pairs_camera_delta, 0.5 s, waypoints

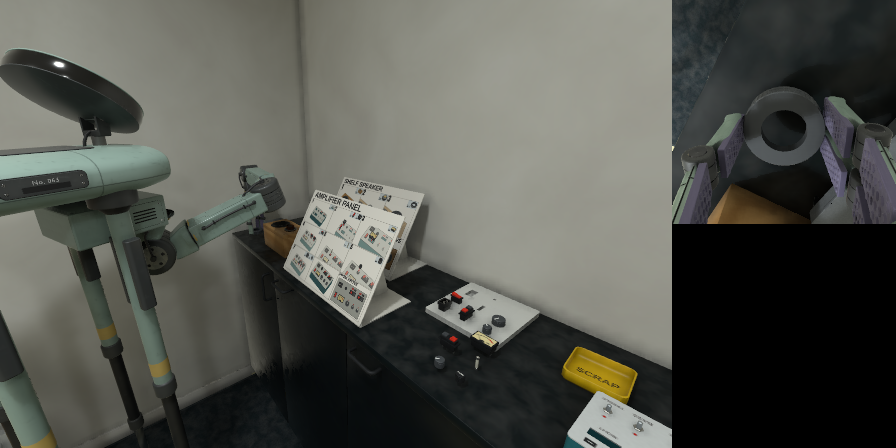R -358 18 1406, 3 95 32, 38 -30 87, 56. Base. Camera 509, -2 -95 -32

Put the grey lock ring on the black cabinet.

position x=+0 y=+23 z=+7 rotation rx=+0.2 ry=+3.3 rz=+1.4 grip=-9 | base forward=+0 left=+0 turn_left=+0.0
